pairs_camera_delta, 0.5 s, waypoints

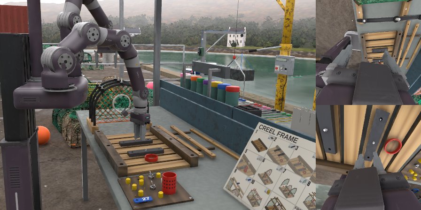R -89 157 1576, -3 98 22, 73 17 -67, 29. L -295 -225 1831, -2 98 21, 99 0 10, 94. Base. Camera 591, 2 -98 -21

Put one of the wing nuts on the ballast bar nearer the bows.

R: position x=+38 y=+41 z=-192 rotation rx=+0.4 ry=-33.0 rz=-7.3 | L: position x=+0 y=+0 z=+0 rotation rx=+0.1 ry=+0.0 rz=+0.0 | base forward=+0 left=+0 turn_left=+0.0
